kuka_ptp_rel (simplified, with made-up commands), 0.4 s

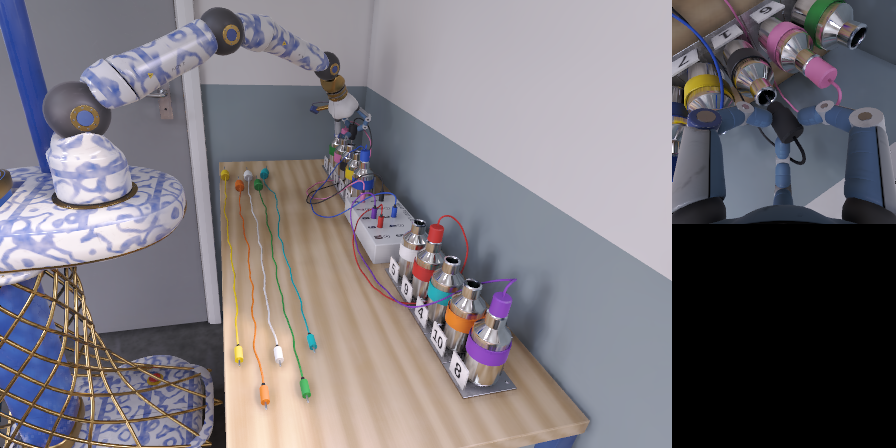R joints -26 59 3 53 3 34 -12, 730 364 185, 46 32 -82, 66 49 57, 32, tips 0 -23 131, 22 12 132, -21 10 132. Torso joints 557. Base. Camera 320 -914 559, 25 85 -47, 97 -25 6

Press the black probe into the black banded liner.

PTP_REL {A1 -0.24, A2 1.18, A3 -0.31, A4 -3.18, A5 -0.16, A6 3.23, A7 0.37}
GRIP(39.9)
SET_thumb({thumb_x 0.0, thumb_y -2.2, thumb_z 0.3})
SET_middle({middle_x 0.2, middle_y 1.7, middle_z 0.0})
